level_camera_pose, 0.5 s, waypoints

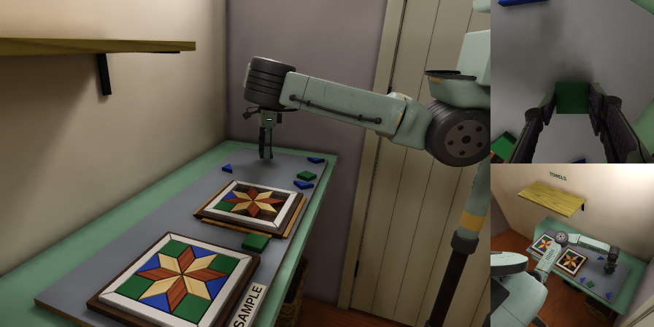R 78 348 1010, 0 100 0, -5 0 100, 44. Base. Camera 1164, 1 37 93, 100 -2 0
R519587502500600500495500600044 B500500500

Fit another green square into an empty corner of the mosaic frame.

R504584457500600500528500596036
